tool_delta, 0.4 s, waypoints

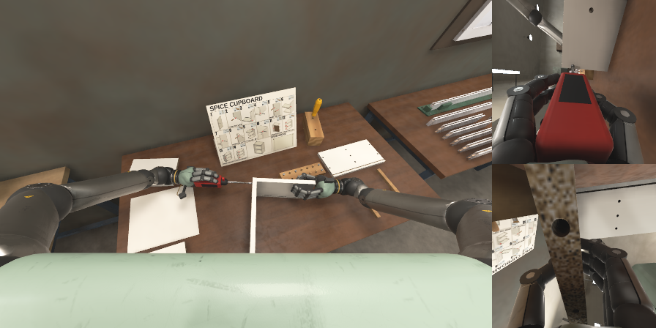R 202 660 318, -100 0 3, -3 -3 -100, 9, tips 0 -14 144, 23 12 146, 0 13 146, -23 14 146. L -125 660 343, 100 3 -7, -3 100 -2, 35, tips 0 24 144, 23 -28 146, 0 -29 146, -23 12 137. Base. Head 0 57. Camera 774, 0 84 54, 100 0 0

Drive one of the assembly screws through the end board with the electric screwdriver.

R502499510500500502491t500537475i500478490m500478489r500477490 L500499509500500502485t500464481i500528491m500527492r500500500 B500500500
